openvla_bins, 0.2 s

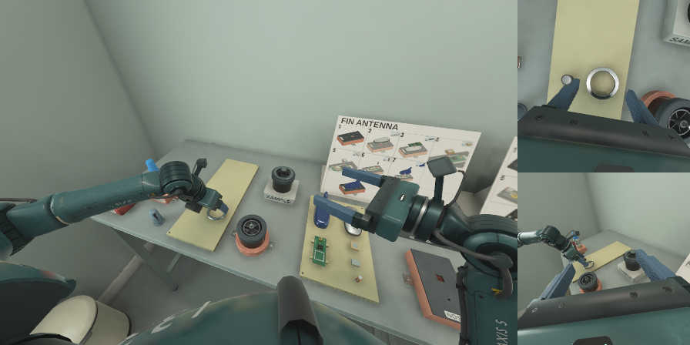R 160 28 359, -69 -31 66, 71 -46 53, 110. L -151 108 567, 16 46 88, 92 24 -29, 84. Base. Camera 519, 0 -76 -65

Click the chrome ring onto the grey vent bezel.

128 128 128 128 128 128 255 129 134 139 128 128 128 194 128 128 128
